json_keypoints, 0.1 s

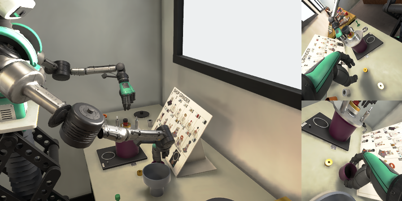R 504 -191 41, 0 0 -100, 27 96 0, 57, tips 15 10 125, 24 82 125, 6 82 125, -10 40 66, -22 39 59. L 483 210 166, 0 -1 -100, 0 100 -1, 30, tips 15 -24 124, 24 -69 125, 6 -69 125, -10 -40 66, -21 -39 59. Base. Camera 172 -972 651, 34 87 -35, 93 -37 -2
{"right": {"points": [504.1, -191.6, 161.0, 493.9, -228.7, 40.9, 514.4, -154.2, 41.0], "thumb": [15.1, 10.0, 124.5], "index": [23.6, 82.4, 125.3], "middle": [6.3, 82.3, 125.5], "ring": [-10.2, 40.1, 65.8], "little": [-21.6, 39.2, 59.4]}, "left": {"points": [483.5, 210.5, 286.3, 483.0, 234.9, 166.1, 483.1, 184.8, 166.4], "thumb": [14.6, -24.2, 124.3], "index": [23.8, -69.1, 125.1], "middle": [6.4, -69.4, 125.2], "ring": [-9.7, -39.9, 65.9], "little": [-21.0, -39.1, 59.4]}, "base": [0.0, 0.0, 0.000]}

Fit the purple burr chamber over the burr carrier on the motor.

{"right": {"points": [504.2, -191.6, 161.0, 496.1, -221.0, 41.0, 512.3, -162.1, 41.1], "thumb": [15.1, 16.1, 124.5], "index": [23.7, 79.1, 125.4], "middle": [6.3, 79.0, 124.5], "ring": [-10.2, 40.1, 64.8], "little": [-20.5, 39.2, 58.4]}, "left": {"thumb": [14.7, -24.0, 124.3], "index": [23.8, -69.6, 125.1], "middle": [6.6, -69.2, 125.2], "ring": [-9.8, -39.9, 65.4], "little": [-20.8, -39.1, 59.5]}, "base": [-0.1, 0.0, 0.000]}
